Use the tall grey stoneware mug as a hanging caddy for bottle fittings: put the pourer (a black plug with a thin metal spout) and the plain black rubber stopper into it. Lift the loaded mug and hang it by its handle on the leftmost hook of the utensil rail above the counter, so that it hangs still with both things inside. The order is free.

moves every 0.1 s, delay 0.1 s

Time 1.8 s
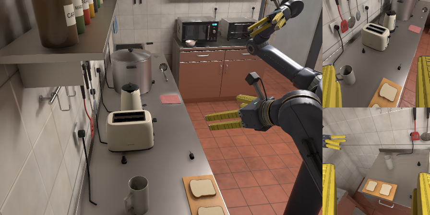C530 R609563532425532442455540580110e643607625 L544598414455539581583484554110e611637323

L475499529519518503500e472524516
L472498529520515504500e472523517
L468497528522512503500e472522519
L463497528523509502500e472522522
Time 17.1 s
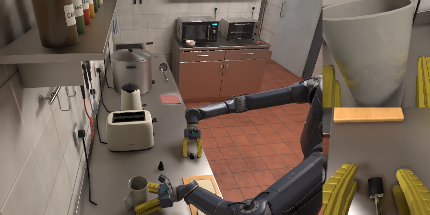C530 R540731514495570429400500506059e621691591 L472722435403524507507500600110e568665367

R500500500500500500460 L500500499500500500460
L500500500500500501460
L500500500
R500500500500500500468
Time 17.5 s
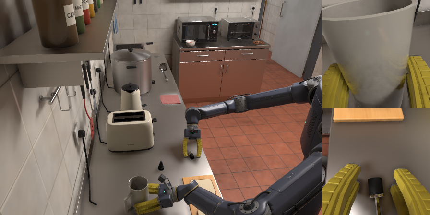C530 R540731514495570429400500506038e621691591 L471722435403524507507500600081e568666367

hold
hold
hold
hold
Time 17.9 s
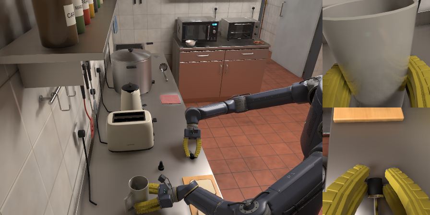C530 R540731514495570429400500506022e621691591 L471722435403524507507500600079e568666367

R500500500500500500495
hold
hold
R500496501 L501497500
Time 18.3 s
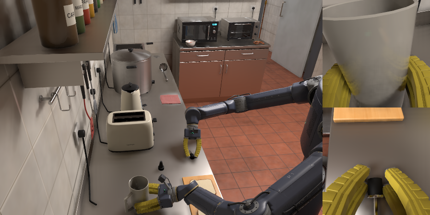C530 R540731514495570429400500506022e621691591 L472722435403524507507500600079e568666367

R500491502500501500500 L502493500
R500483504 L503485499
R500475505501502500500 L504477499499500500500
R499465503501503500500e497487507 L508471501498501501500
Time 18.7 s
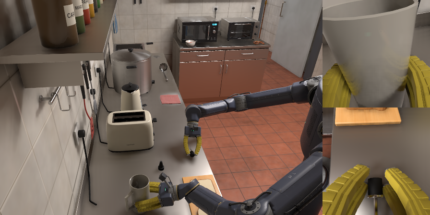C530 R540724515494571430400500508022e621688594 L473717435403524507507500600084e568663365

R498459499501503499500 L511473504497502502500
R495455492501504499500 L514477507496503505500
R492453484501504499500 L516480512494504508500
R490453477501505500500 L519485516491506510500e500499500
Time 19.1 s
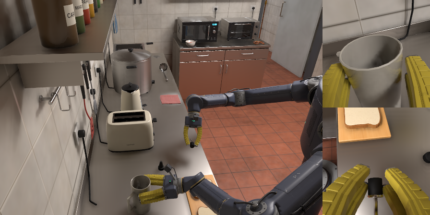C530 R538706512491572431401501514022e617680594 L479707438402518509511507599086e570660361

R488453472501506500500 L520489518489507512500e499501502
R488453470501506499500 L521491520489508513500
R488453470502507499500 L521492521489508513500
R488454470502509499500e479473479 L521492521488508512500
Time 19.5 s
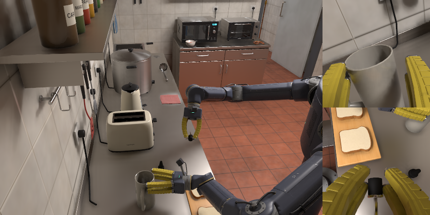C530 R533686500486574434403502523022e608669587 L487703445402503518518525595085e570661362

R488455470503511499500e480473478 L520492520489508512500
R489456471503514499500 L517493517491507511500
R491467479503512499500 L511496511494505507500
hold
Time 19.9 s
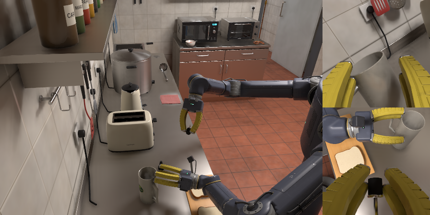C530 R529670489477576440408502538022e602660580 L494700452404493526522539589070e569662363

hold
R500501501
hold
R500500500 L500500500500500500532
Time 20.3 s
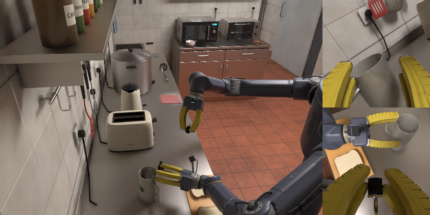C530 R528668488476577441409502540022e600657578 L495700453404492528522541589070e569662363

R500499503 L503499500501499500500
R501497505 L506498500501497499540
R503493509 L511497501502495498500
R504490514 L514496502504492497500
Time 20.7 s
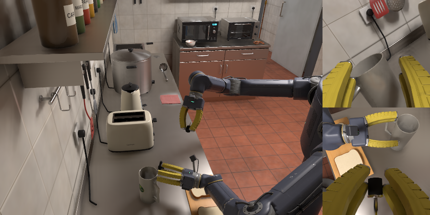C530 R529667490476577441409502540022e601656580 L497699453403493524519539590077e569664364

R505487520 L514496503506488496500
R507484524 L512497504507486496500
R507483526 L507500507508484496500
R508482527 L501502508508483495500
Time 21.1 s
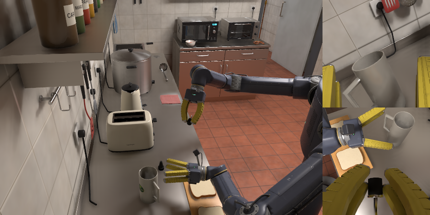C530 R531661500475577441409502540022e604652587 L502698454400498505504529596110e568673370

R507482527 L496504509508483495500
R508481527 L494504510507484495500e495527536
R508482526 L492505510507484495500e496527538
R507483526 L492504510508483495500e499528539
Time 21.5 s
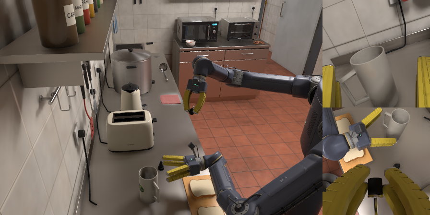C530 R534653511475577441409502540022e608647595 L499699458402506481483519597110e566684385

R506485522 L493505510508483495500
R505488517 L493505510508484496500
R503492513 L493505509508484496500
R502495508 L494505509507484495500
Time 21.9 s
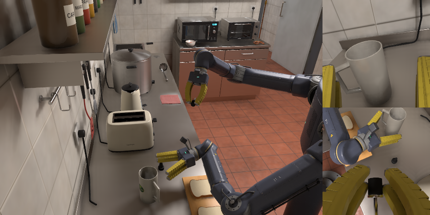C530 R537648519476577441409502540022e611644600 L496701462410516460461509592110e568696402

L494506508507484495500
R500499501 L494506505508484495500
L495508501508483495500
L496508499507484495500
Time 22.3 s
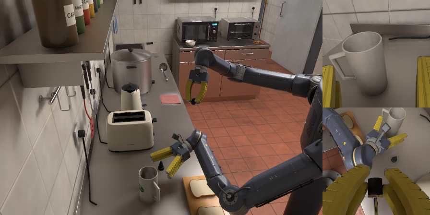C530 R537647520476577441409502540022e611643601 L494704464424529442441504580110e571704420

L497510497507484495500
L497509495507485496500
L498509495506487497500e508506529
L498507496505489497500e508505526
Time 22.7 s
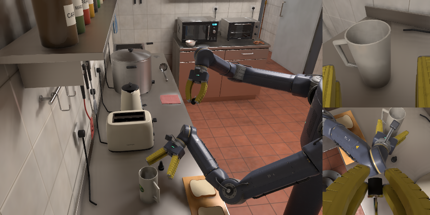C530 R537647520476577441409502540022e611643601 L492708462440540431425501566110e574707434

L499505497504493498500e506504520
L499503498502496499500e504502512
hold
hold
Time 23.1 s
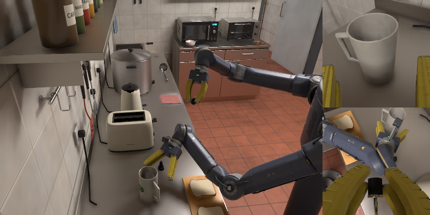C530 R537647520476577441409502540022e611643601 L492710461446544428420500560110e576708440

L500499500500500500500
hold
hold
L498502499500499501500
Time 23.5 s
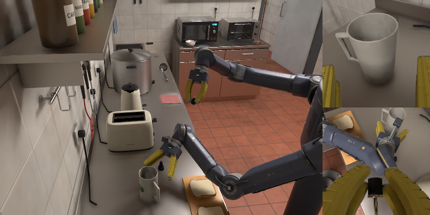C530 R537647520476577441409502540022e611643601 L492710462446544428420500560110e576708440

L496504497499497501500
L492508493497494502500
L490512490496492502500
L487515487496491502500
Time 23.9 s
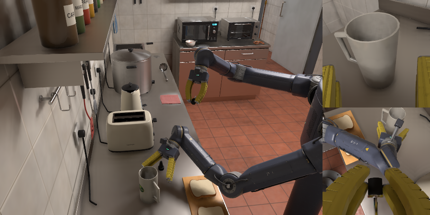C530 R537647520476577441409502540022e611643601 L490712460450541424416500555110e575707441

L486516486496491503500
L488515484496493503500
L491513484497495502500
L493511485499496501500
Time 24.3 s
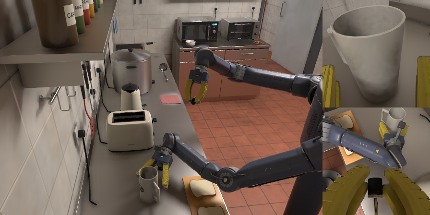C530 R537647520476577441409502540022e611643601 L484719452459534415410500543110e572702444

L494509487499497500500
L495506490500498500500
L497504494500499501500
hold
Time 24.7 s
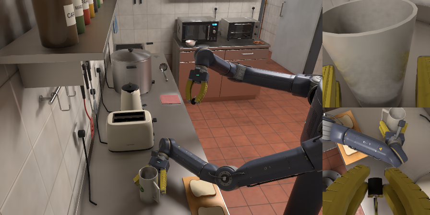C530 R537647520476577441409502540022e611643601 L482722448462533413408500540110e570700444

hold
L500500499500500500460
L500500499500500500460
L500500500500500500460
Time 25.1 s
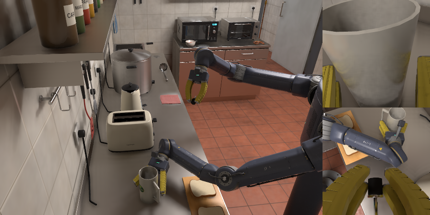C530 R537647520476577441409502540022e611643601 L482722448462532413408499540110e570700443

hold
hold
L500500500500500500466
hold
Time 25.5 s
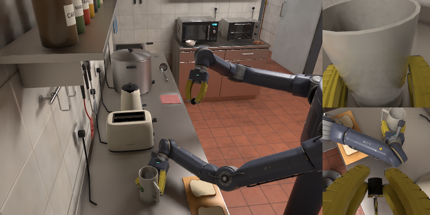C530 R537647520476577441409502540022e611643601 L482722448462532413408500540082e571700443

hold
hold
hold
hold
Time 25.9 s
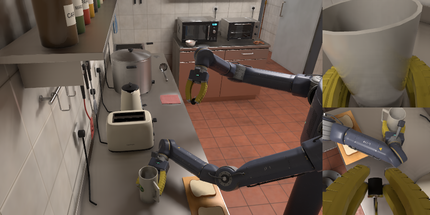C530 R537647520476577441409502540022e611643601 L482722448462532413408500540079e571700443

hold
L500496500
L500491500500501500500
L499482500
L500476500499502500500
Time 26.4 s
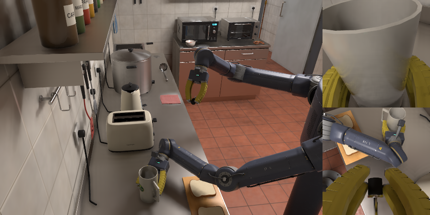C530 R537647520476577441409502540022e611643601 L482720448461532414409500541079e570700442

L500468501498503501500
L501466501497505501500
L502469501495508501500
R500500499 L504477501494510502500e499504474
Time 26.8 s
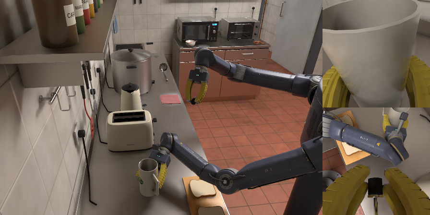C530 R537647520476577441409502540022e611643601 L482708448456530416411500547079e570701437

R498500494500501500500 L506485501492513503500
R496501488501502500500e493502490 L507491501492515503500
R494502479501503499500 L508495501491516502500
R491502471502504499500 L509495501491516502500
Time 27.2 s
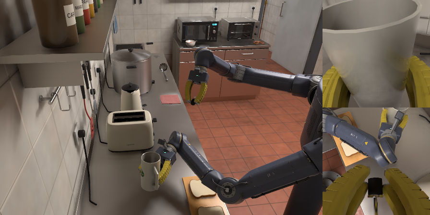C530 R536647518475577442409502542022e610643599 L484703449441521422421502561079e570703426

R488502465502506500500 L509497502491517503500
R487503460502507500500 L509497502491517503500
R487504458502507500500 L508497502491517503500
R486503458502507500500 L508496502491517503500
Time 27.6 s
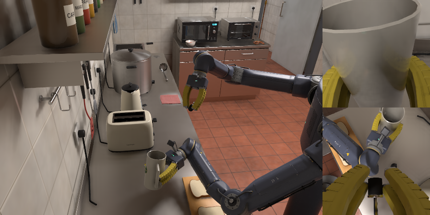C530 R531649503472579446413502548022e603642588 L488701450423508437438509578079e571702409

R487503458502507499500e483495463 L508496502491517503500
R487504459502506499500e484496461 L508496502491517502500
R486507461502506500500 L508496502491518502500
R485509463502505500500 L508496502491518503500
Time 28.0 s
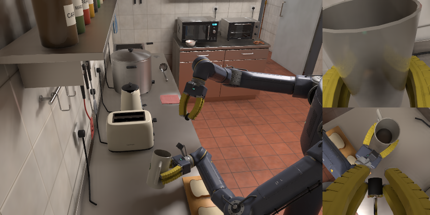C530 R525651484468581452418502557022e595639569 L493700451408497461461520590079e569693390

R484514466502505500500 L508496502491517503500
R484518469501504500500 L507496502492516503500e497472473
R484521474501503501500 L507496502493514502500e497474477
R485522477501502501500 L505497501494511502500
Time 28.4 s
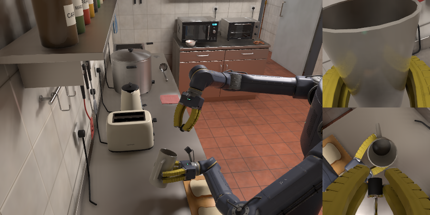C530 R518657470466583456422501562022e591640555 L496699452402490485482530594079e568682378

R486522481 L503497501496508501500
R487522484500501500500 L501498500498505501500
R489521488500501500500 L500498501
R490520491
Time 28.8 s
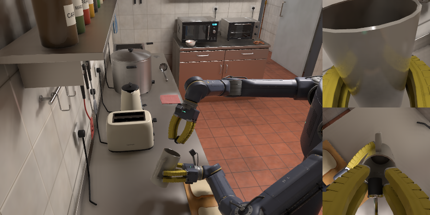C530 R512667462465583457423500564022e590644546 L498699453401488496492534593079e568679374

R492517493 L500498500
R493513495 L500498500499500500500
R496508496
R497505498 L500499500
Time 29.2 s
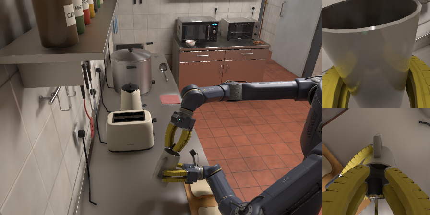C530 R509673459465583457423500564022e590647542 L498699453401488496492535593079e568678374

hold
hold
hold
hold
R500500500500500500518
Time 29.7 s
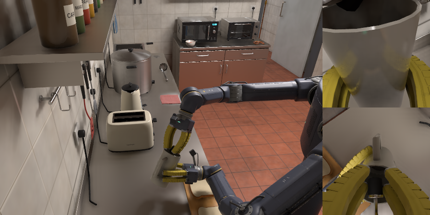C530 R508674459464583457423500564022e590647542 L498699453401488496492535593079e568678374

hold
hold
hold
hold
hold
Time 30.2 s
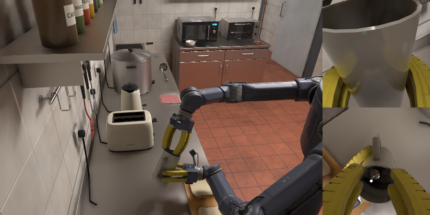C530 R508674459464583457423500564041e590647542 L498699453401488496492535593079e568678374

R501498501
R503495502
R506489505e500499507
R509483508
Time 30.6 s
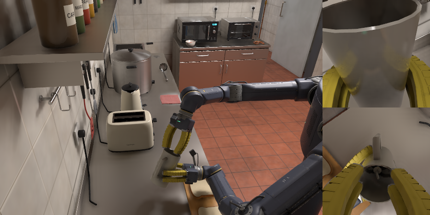C530 R509673459464583457423500564041e590646543 L498699453401488496492535593079e568678374

R510480512500501500504
R510482517499501501500
R507491523498501501507
R503504528498502501500
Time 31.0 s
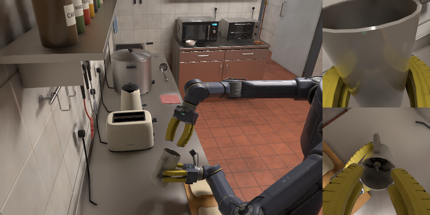C530 R513665465463582457424499565047e591645552 L498699453401488496492535593079e568678374

R498517532497503502503
R494529535496504503500
R491537538496505504500
R490539538496505504500e516541527
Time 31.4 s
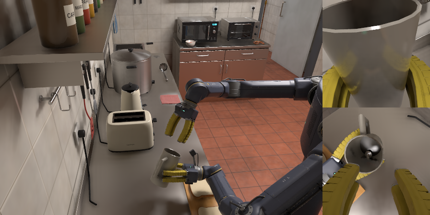C530 R512674479458579455427500569053e595656565 L498699453401488496492535593079e568678374

R490539538496505504504e517541524
R489540537496505504500
R489539532497505504500
R489538525497504503500
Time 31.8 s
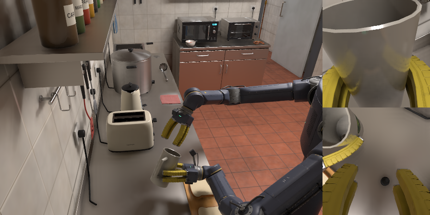C530 R508688493451574454432500573058e601669572 L498699453401488496492535593079e568678374

R489537515498503502500
R488535506499502502500
R489530498
R491526495
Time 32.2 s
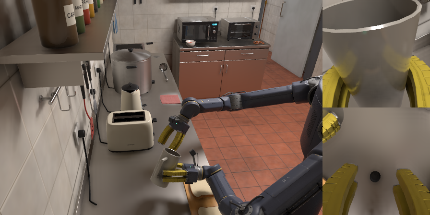C530 R502706500446571454435500576058e605681572 L498699453401488496492535593079e568678374

R493519494
R496512496
R498506498
hold
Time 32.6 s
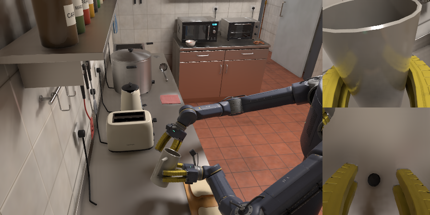C530 R500712498446571454435500576058e605683569 L498699453401488496492535593079e568678374

hold
R500499500
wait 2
R500501499
R499503499
